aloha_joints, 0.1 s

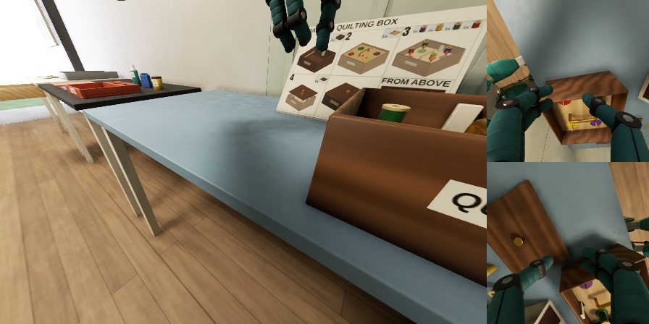R joints 119 77 -83 94 -74 93 62, 527 -277 194, -1 -1 -100, -95 32 1, 44, tips 0 -31 146, 12 30 147, -12 30 147. L joints 85 72 -33 115 -74 100 56, 434 186 190, -5 -26 -96, 99 -16 0, 44, tips 0 31 146, 12 -30 147, -12 -30 147. Torso joints 408. Base. Head 43 32. Camera 165 61 159, 62 58 -52, 68 -73 0
[1.477, 1.250, -0.583, 2.003, -1.284, 1.749, 0.980, 0.35, 0.000, 0.031, 0.146, 0.012, -0.030, 0.147, -0.012, -0.030, 0.147, 2.083, 1.346, -1.440, 1.642, -1.285, 1.626, 1.083, 0.35, 0.000, -0.031, 0.146, 0.012, 0.030, 0.147, -0.012, 0.030, 0.147, 0.408, 0.000, 0.000, 0.000, 0.752, 0.551]

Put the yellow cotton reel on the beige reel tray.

[1.476, 1.253, -0.581, 2.006, -1.282, 1.750, 0.980, 0.35, 0.000, 0.031, 0.146, 0.012, -0.030, 0.147, -0.012, -0.030, 0.147, 2.084, 1.349, -1.439, 1.650, -1.286, 1.624, 1.089, 0.35, 0.000, -0.031, 0.146, 0.012, 0.029, 0.147, -0.012, 0.030, 0.147, 0.408, 0.020, -0.002, 0.106, 0.752, 0.551]
